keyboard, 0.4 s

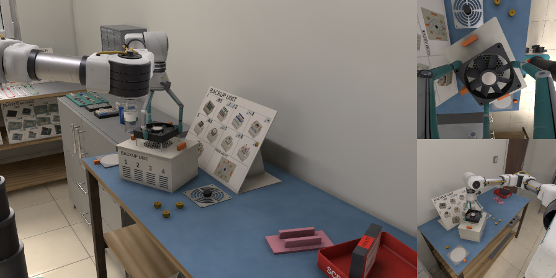R -170 463 1353, -1 100 0, -100 -1 -1, 132, tips 0 -73 199, 61 35 200, -64 37 200. Base. Camera 1463, 0 35 94, 100 -1 0

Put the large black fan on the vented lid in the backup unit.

> f9 x15
